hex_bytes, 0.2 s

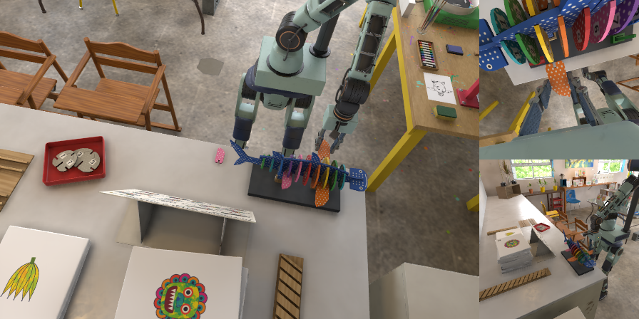R 388 965 703, 0 100 1, -99 0 17, 41. Base. Camera 1100, 7 83 55, 100 -9 0

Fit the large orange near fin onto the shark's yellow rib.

83E7F87FE800800800C81800800800
